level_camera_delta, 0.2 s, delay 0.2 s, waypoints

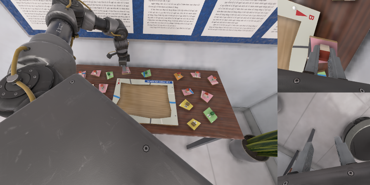R 606 593 -122, 0 100 0, -69 0 -73, 44. L -104 616 605, 0 100 1, -3 -1 100, 18. Base. Head 40 57. Camera 1475, 0 84 54, 100 0 0

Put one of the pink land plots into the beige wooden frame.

R499500500500500500500 L520499473500549501495 B501500500
